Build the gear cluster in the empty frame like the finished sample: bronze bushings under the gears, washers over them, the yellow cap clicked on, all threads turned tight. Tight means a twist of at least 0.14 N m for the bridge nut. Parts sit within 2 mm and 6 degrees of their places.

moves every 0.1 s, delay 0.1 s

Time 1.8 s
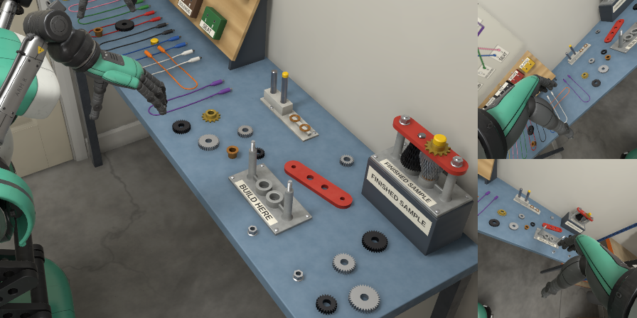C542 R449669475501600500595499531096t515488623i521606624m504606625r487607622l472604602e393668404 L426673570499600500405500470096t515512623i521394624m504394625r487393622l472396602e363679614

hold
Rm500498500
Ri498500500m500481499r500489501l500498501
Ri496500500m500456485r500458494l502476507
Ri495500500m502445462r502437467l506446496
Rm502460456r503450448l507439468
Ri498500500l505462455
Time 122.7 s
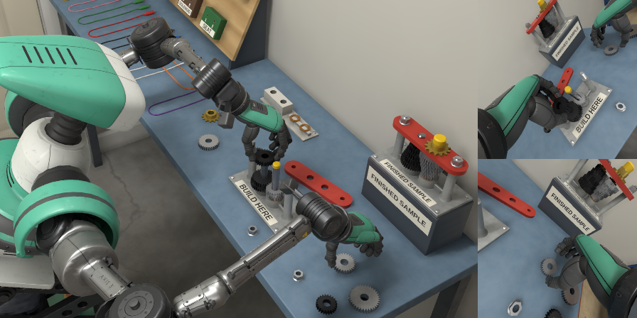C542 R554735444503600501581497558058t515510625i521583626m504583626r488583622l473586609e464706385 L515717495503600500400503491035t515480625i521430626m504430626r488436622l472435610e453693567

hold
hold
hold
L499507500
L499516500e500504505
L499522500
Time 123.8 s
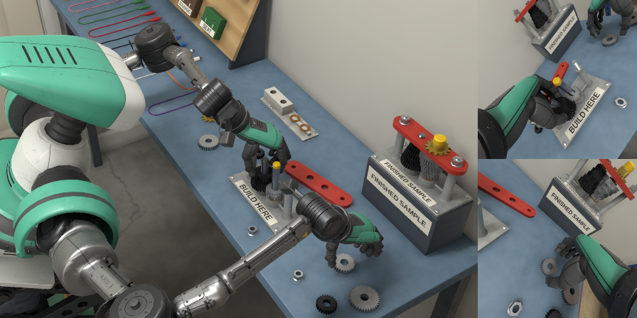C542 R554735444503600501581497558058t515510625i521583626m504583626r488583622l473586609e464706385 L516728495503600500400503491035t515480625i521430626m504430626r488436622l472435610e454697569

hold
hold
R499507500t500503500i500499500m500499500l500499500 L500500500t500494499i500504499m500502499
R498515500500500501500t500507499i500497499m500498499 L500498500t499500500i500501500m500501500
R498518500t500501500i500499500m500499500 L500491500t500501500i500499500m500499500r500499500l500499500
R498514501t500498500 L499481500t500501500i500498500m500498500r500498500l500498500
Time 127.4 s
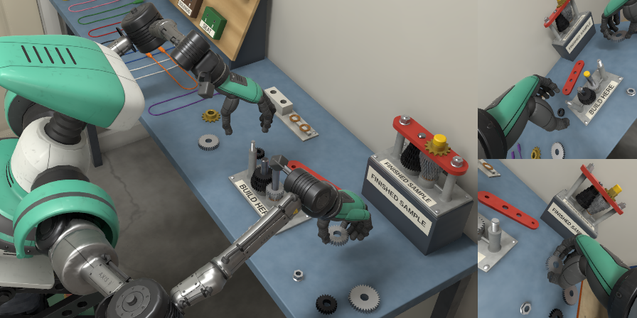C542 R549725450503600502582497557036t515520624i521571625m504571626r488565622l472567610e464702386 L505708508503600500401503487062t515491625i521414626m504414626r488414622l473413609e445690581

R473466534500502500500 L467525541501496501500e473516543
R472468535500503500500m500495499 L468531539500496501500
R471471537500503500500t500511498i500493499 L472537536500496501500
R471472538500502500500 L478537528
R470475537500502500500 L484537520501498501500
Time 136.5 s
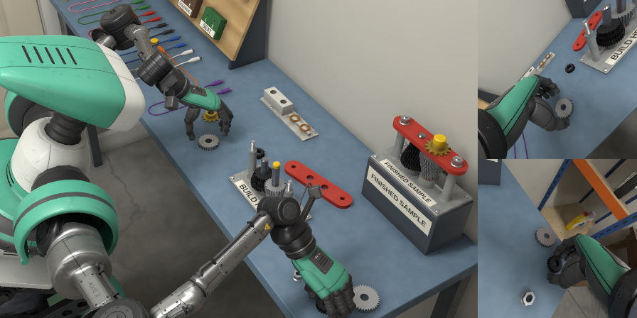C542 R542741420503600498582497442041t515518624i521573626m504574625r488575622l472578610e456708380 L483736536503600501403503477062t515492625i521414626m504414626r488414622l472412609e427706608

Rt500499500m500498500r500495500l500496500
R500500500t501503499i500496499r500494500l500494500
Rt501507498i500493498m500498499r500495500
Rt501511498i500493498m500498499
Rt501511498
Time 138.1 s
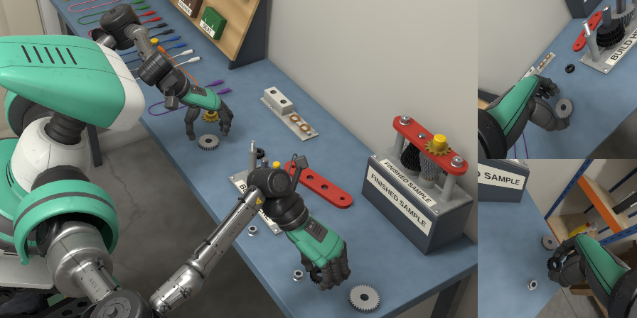C542 R538727430504600498590496456029t515524624i521567625m504568625r488561622l473563609e457704381 L483736536503600501403503477062t515492625i521414626m504414626r488414622l472412609e427706608

R486474541500481500500
R485477541500481500500
R484479541500481500500
R485480540501481500500
R485481540501481501500
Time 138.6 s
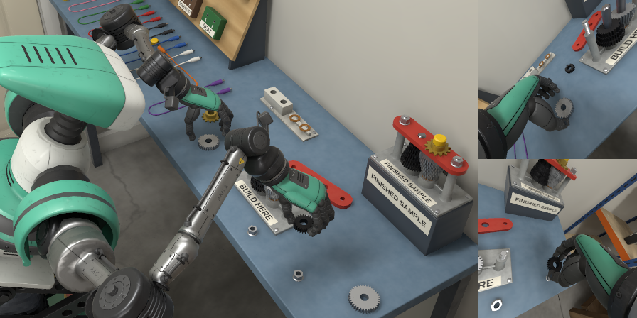C542 R531715451504600499599496488029t515524624i521567625m504568625r488561622l473563609e460696386 L483736536503600501403503477062t515492625i521414626m504414626r488414622l472412609e427706608

R485483540501481501500e507487512
R485484541501481500500e508488513
R485486541501481500500e508489513
R486487541501481500500
R486489540500481500500
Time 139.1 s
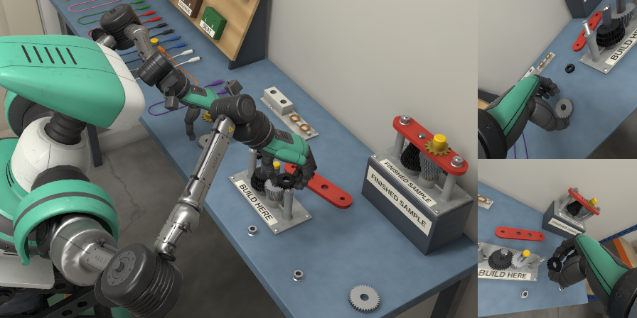C542 R524707470504600501598496518029t515524624i521567625m504568625r488561622l473563609e463689392 L483736536503600501403503477062t515492625i521414626m504414626r488414622l472412609e427706608

R485491540500481500500
R485494540501481500500
R486498536501483500500
R489502530501485500500
R492507521501490500500e508502507
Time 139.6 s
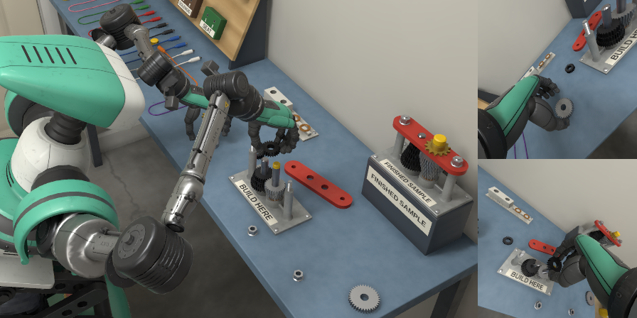C542 R516704492503600502586496551029t515524624i521567625m504568625r488561622l473563609e467683400 L483736536503600501403503477062t515492625i521414626m504414626r488414622l472412609e427706608

R495510512501494500500
hold
R499502501
hold
hold
hold
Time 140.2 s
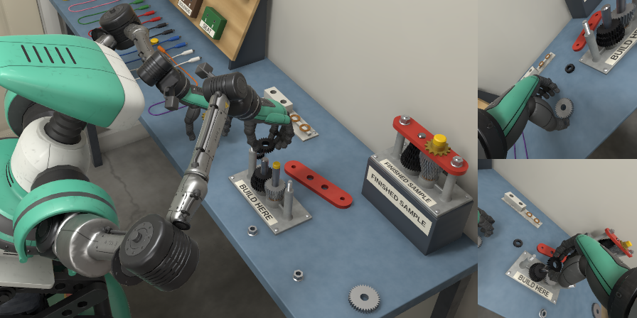C542 R514707496503600503582496558029t515524624i521567625m504568625r488561622l473563609e469684402 L483736536503600501403503477062t515492625i521414626m504414626r488414622l472412609e427706608

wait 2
R500508499
R500517499499500501500
R500520499
R500516500
R500512500
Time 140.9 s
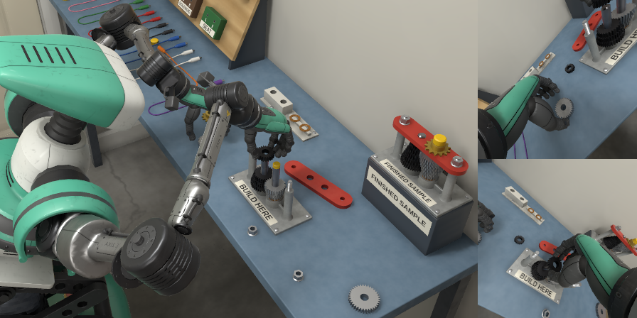C542 R515713496502600502582497558029t515524624i521567625m504568625r488561622l473563609e469685401 L483736536503600501403503477062t515492625i521414626m504414626r488414622l472412609e426706608

R500509500
R500505500
hold
hold
hold
R499510500
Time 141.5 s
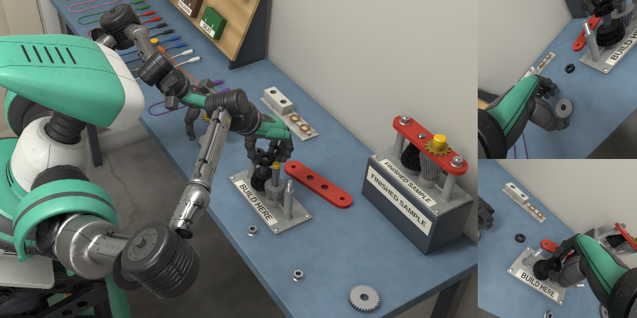C542 R515717496502600502582497558029t515524624i521567625m504568625r488561622l473563609e470686400 L483736536503600501403503477062t515492625i521414626m504414626r488414622l472412609e427706608

R499520500
R500522500
R500516500
R500509500
hold
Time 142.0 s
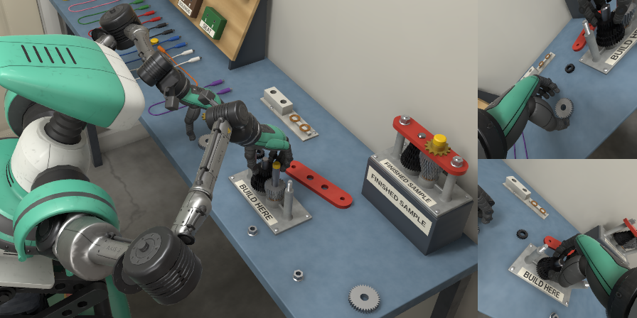C542 R515724496502600502582497557029t515524624i521567625m504568625r488561622l473563609e470688399 L483736536503600501403503477062t515492625i521414626m504414626r488414622l472412609e427706608

hold
Rt501509498i500494499m500497499 L499507501
R499497500t500503500i500498500m500499500 L499514501
R500487500t500499500i500501500m500501500r500501500e500499501 L499517501
R500474500t500499500i500501500m500501500r500502500l500502500e500495504 L499513500
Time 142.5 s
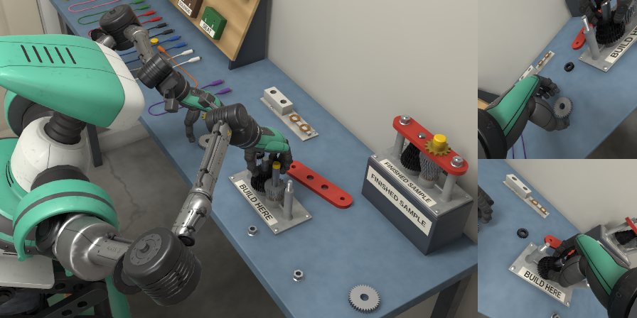C542 R515725496502600502582497557030t515523624i521568626m504568625r488561622l473563609e470688399 L483738537503600501403503477062t515492625i521414626m504414626r488414622l472412609e426707609

R500467500t500498500i500502500m500502500r500503500l500503500e499492505 L499507500
R499467500t500497500i500504500m500503500r500505500l500505500
R499480500t500495500i500508500m500507500r500511500l500511500
R500492500r500511500l500512500
Rr500509500l500509500
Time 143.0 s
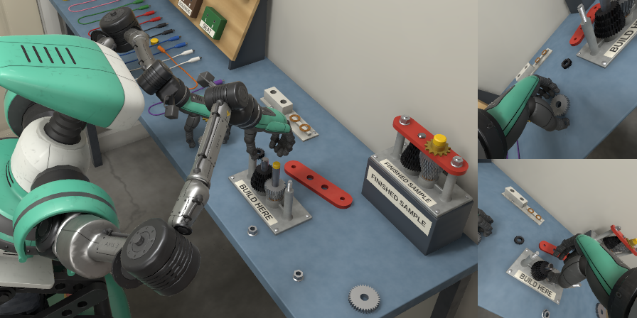C542 R515712496502600502582497558038t515519624i521573626m504573625r488568622l473570610e470685401 L483742537503600501403503477062t515491625i521414626m504414626r488414622l472412609e426709609

Rm500501500
hold
Lt500495500i500504500m500506500r500505500l500506500
L500500501t500490500i500510500m500511500r500511500l500512500
Lt500489500i500510500m500512500r500512500l500511500
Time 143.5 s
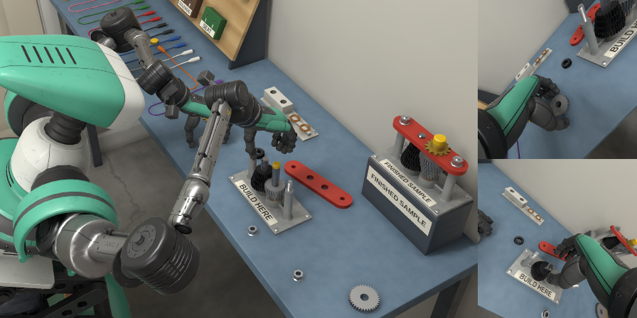C542 R515712496502600502582497558045t515517624i521577626m504576625r488577622l473578610e470685401 L483742537502600501403503477058t515490625i521417626m504417626r488417622l472416609e426709609

Lt500490500i500505500m500506500r500505500l500504500
Lt500497500i500506500m500500499r500504500l500503500
Lt500498499i500503499m500502499r500505500l500505500
Lt500493499i500506499m500504499
L500500500t501487497i499507498m500505499
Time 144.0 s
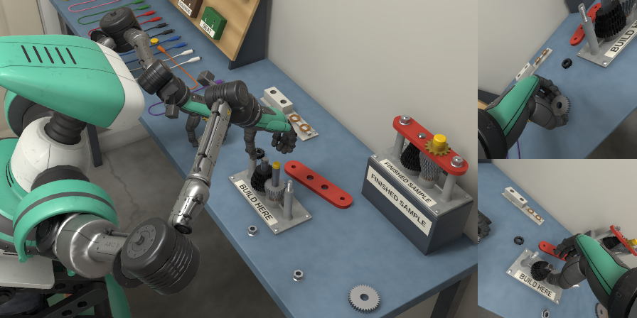C542 R515712496502600502582497558045t515517624i521577626m504576625r488577622l473578610e470685401 L483742537502600501403503477044t515484625i521425626m504425625r488429622l472427609e426709609

Lt501485498
Lt501484497i499508498m501505499r500502500l500502500
Lt500486498i500509499
hold
hold
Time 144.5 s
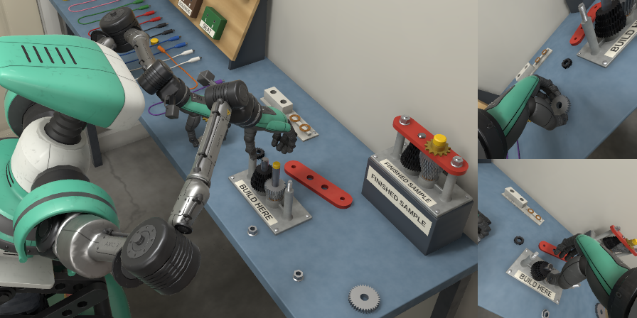C542 R515712496502600502582497558045t515517624i521577626m504576625r488577622l473578610e470685401 L483742537502600501403503477042t516482624i521425625m504426625r488432622l472430609e426709609

R507500487t500495500i500505500m500505500r500505500l500506500 L501487498
R516501474t500490500i500510500m500511500r500511500l500511499 L503473495500501500500e505485493
R525502460500501500500t500489500i500511500m500511500r500511500l500511499 L509460487500502500500e511477487
R528503454500502500500l500506499 L515455479500504500500
R530505450500502500500m500503500r500503500 L520456472500505500500
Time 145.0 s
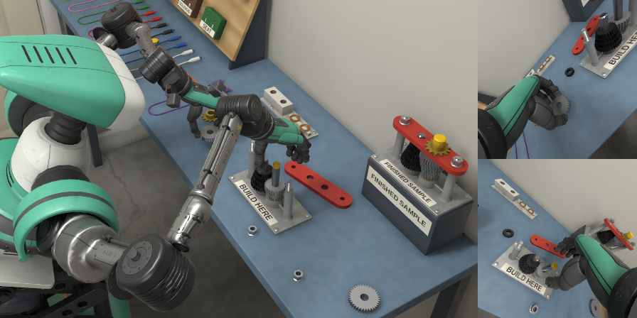C542 R522713485502600502582497557065t515507625i521587626m504587625r488587622l472590609e468689396 L485731534502600501402502479042t515483624i522426626m504426625r488432622l472430609e428704607

R531506450500502500500 L522459469500506500500
R531507450500503500500l500501500 L524463466500506500500
R531508451 L525464465500506499500
R530510451499503500500 L526467463500506499500
R530511451499503500500e496515491 L527469463499506499500e517482461
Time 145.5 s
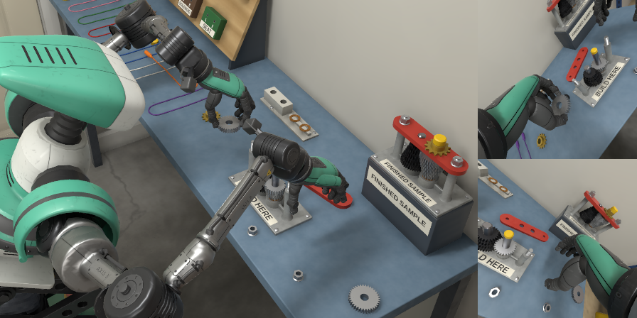C542 R538716460502600502584497554068t515505624i521589626m504589625r488589622l472591608e463698387 L497711517502600501401502489042t515483624i522426626m504426625r488432622l472430609e441694591

R530513451500503499500e497515493 L527472462499507499500e515482460
R530514451500503499500e497512494 L528474461500507499500
R529517453500503500500e500510497 L529477459500507499500t502486498m500506499
R528520455500504500500e500508498 L530480459500507499500
R525523461 L527488463499507499500
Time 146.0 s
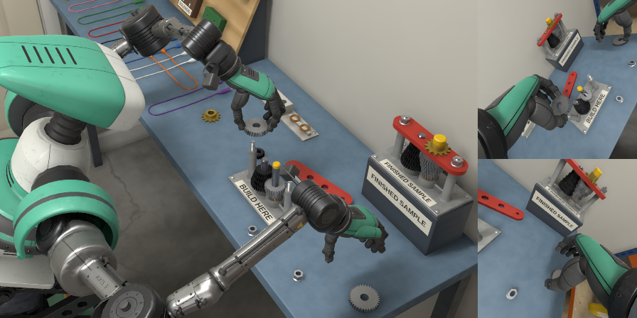C542 R552723437502600502587497549069t515505624i521589626m504589625r488589622l472591609e462704384 L510699499502600501400502500042t515483624i522426626m504426625r488432622l472430609e449685569

R520523468499502499500 L523496468499506499500e502492464
R512521480499502499500 L515504480e499493479
R505517490 L508507490500502499500e498495492
R501509498 L503506497
R499502500500500500500
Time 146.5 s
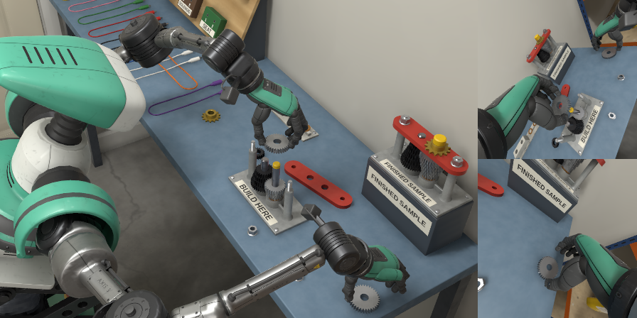C542 R561734423503600501589497546069t515505624i521589626m504589625r488589622l472591609e462707383 L520698486502600500400502509042t516483624i522426626m504426626r488432622l472430609e450682553

hold
hold
R500499501
hold
Lt499486497
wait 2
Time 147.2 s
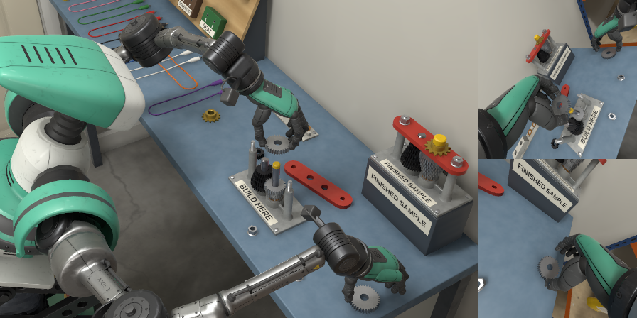C542 R561735423502600502589497546069t515505624i521589626m504589625r488589622l472591609e462707383 L521699486502600500400502509042t516483624i522426626m504426626r488432622l472430609e450682554

L500511501e499501507
L500522502e501505512
L500527502500499500500e502508513
L500524501e502507510
L500519501
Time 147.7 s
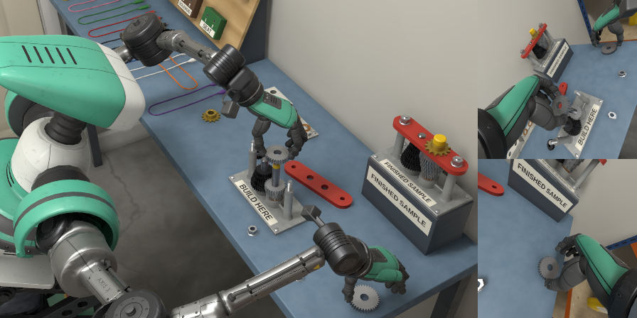C542 R561735423502600501589497546069t515505624i521589626m504589625r488589622l472591609e462707383 L521707486503600500400503508042t515483624i521426626m504426626r488432622l472430609e451684557

L499513500
L499507500t501486498m500506498
hold
hold
hold
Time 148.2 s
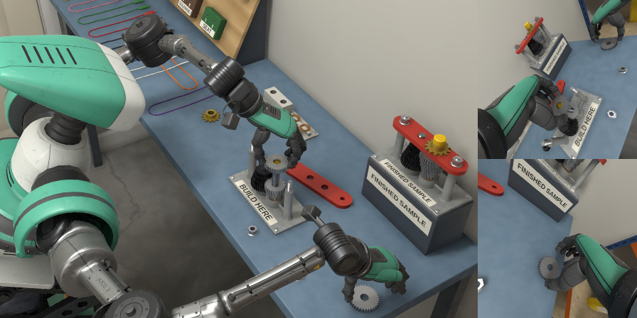C542 R561735423502600502589497546069t515505624i521589626m504589625r488589622l472591609e462707383 L521713486503600500400503508042t515483624i521426626m503426625r488432622l472430609e451686559

hold
hold
L499498500
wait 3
L500508500
L500518500
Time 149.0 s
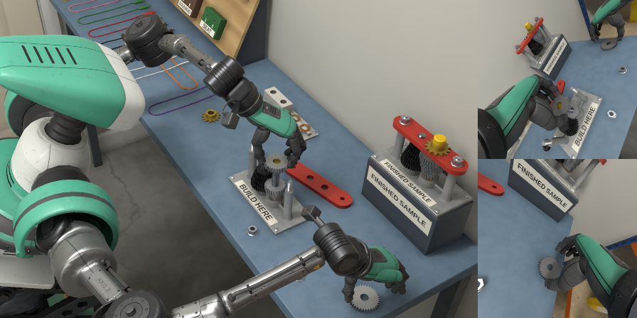C542 R561735423502600502589497546069t515505624i521589626m504589625r488589622l472591609e462707383 L521712486503600500400503508042t515483624i521426626m503426625r488432622l472430609e451686559

L500526500
L499526500
L499522500
L499516501
L500508500
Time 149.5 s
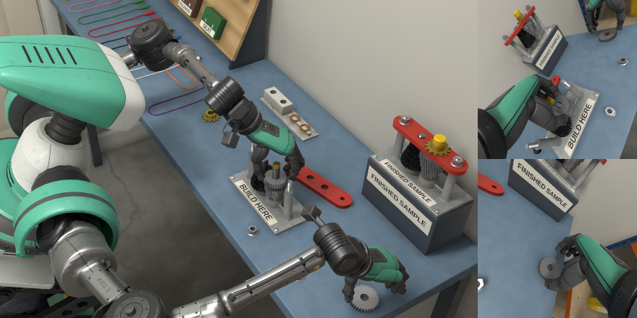C542 R561735423502600502589497546069t515505624i521589626m504589625r488589622l472591609e462707383 L521724486503600500400503508042t515483624i521426626m503426625r488432622l472430609e453691562

hold
L499499500
hold
hold
L500499500t501493499i500504499m500503499
Lt500501500i500501500m500501500
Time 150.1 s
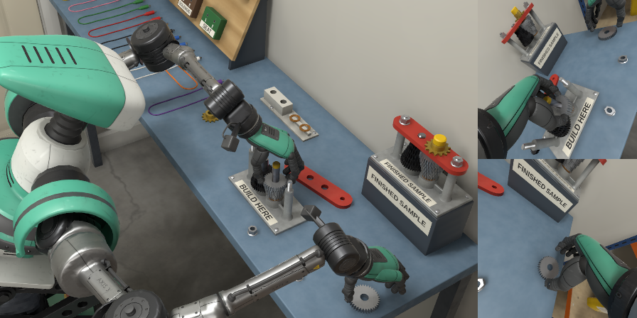C542 R561735423502600502589497546069t515505624i521589626m504589625r488589622l472591609e462707383 L521726486502600500400502508042t515483624i521426626m503426625r488432622l472430609e453692562

Li500499500m500499500r500499500l500499500
Lt500501500i500498500m500498500r500498500l500498500
Lt500501500i500497500m500497500r500497500l500497500
Lt500502500i500497500m500497500r500496500l500496500
Lt500506500i500493500m500493500r500489500l501490500
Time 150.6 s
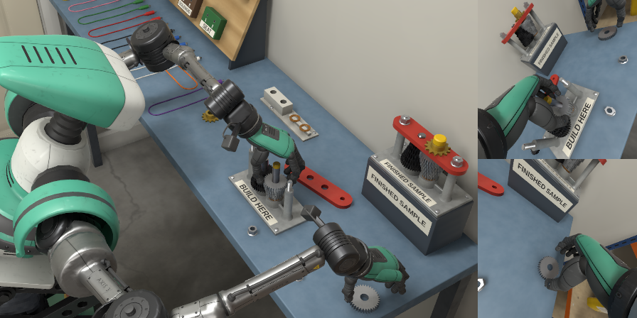C542 R561735423503600502589497546069t515505624i521589626m504589625r488589622l472591609e462707383 L521726486503600500400503508047t516486624i522423626m503424625r488430622l472428609e453692562

Lt499504500r500487500l500488500
hold
Li499499500m501498500
L499492500
L499479500e495490498
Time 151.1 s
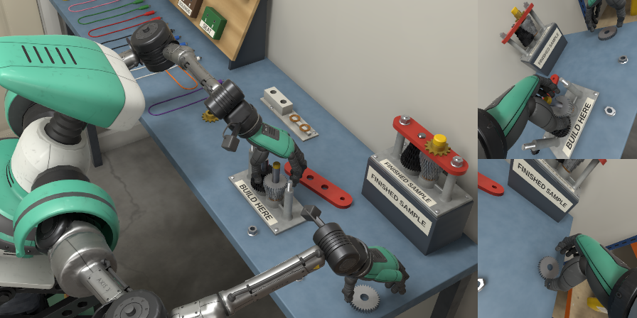C542 R561735423502600502589497546069t515505624i521589626m504589625r488589622l472591609e462707383 L521726486502600500400502508058t515490624i521417626m504417625r488416622l472415609e453692562

L500463500e493484493
L500450500e492481488
L497454511500501500500e492485499
L493470531500502499500e490492524
L491490549500503499500e488502546
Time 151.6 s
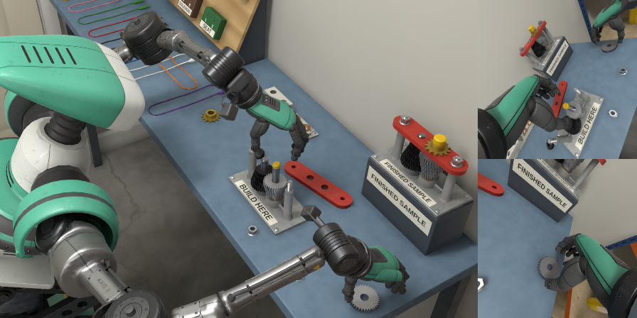C542 R561734423503600502589497546069t515505624i521589626m504589625r488589622l472591609e462707383 L520707489503600500400503509058t515490624i521417626m504417625r488416622l472415609e451685559

L490504556499503500500e487510553
L490515554500503500500e485516553
L490524550500503500500e483518549
L491533544501503500500
L492540539
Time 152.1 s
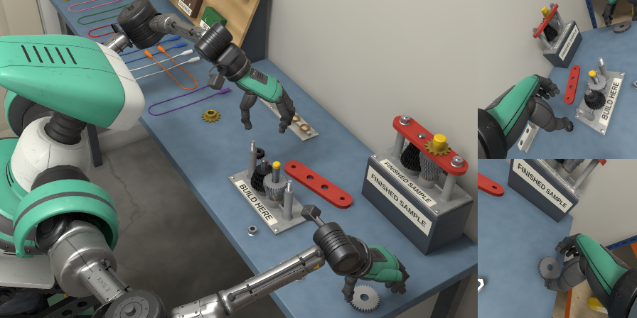C542 R561735423503600502589497546069t515505624i521589626m504589625r488589622l472591609e462707383 L515712515504600499401504514058t515490624i521417626m504417625r488416622l472415609e443689584

L494543530500502500500
L496542519
L497536510e494516513
L499526504e497508506
L500515501
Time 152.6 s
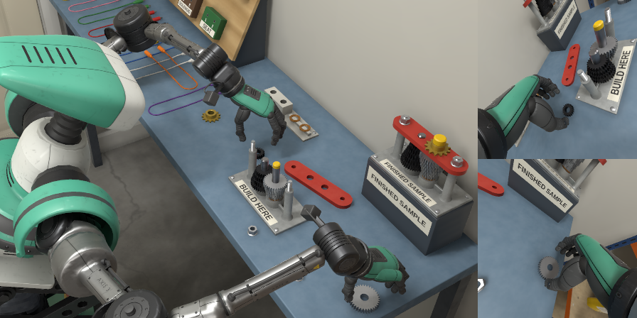C542 R561735423502600502589497546069t515505624i521589626m504589625r488589622l472591609e462707383 L513733527504600499401504516058t515490624i521417626m504417625r488416622l472415609e437701598

hold
hold
hold
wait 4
L498508500t500494500i500505500m500505500r500505500l501504500
L497517501
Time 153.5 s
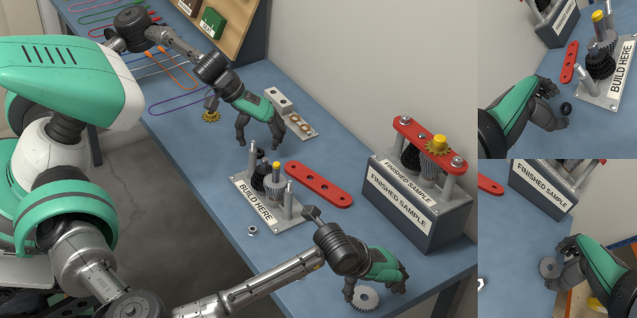C542 R561735423502600502589497546069t515505624i521589626m504589625r488589622l472591609e462707383 L513735527504600499401504516058t515490624i521417626m504417625r488416622l472415609e437702599

L497520501m500505500r500505500l500504500
L499515500t500499500m500501500r500504500l500503500
L499508500t500494499i500504499m500502499
Lt500501500i500501500m500501500
Lt501495500i500503500m500502500l500501500
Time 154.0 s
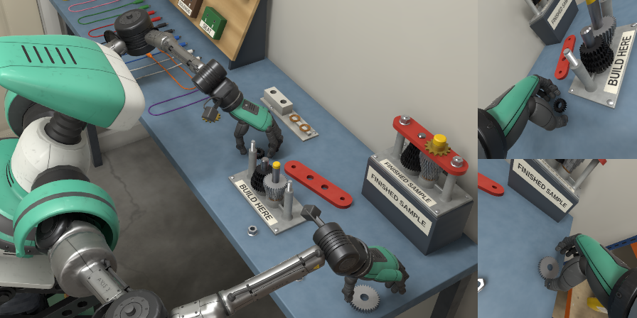C542 R561734423503600502589497546069t515505624i521589626m504589625r488589622l472591609e462707383 L512742527504600499401504516047t515484624i521423625m504422625r488423622l473421609e437705600

Lt501490499i500505500m500503500
Lt501485498i500508499m500505499
Lt501490499i500505499r500507500l500507500
L501500500t500493499i500504499m500504499r500509500l500509500
L500499500t500495500i500504500m500504500r500508500l500508500
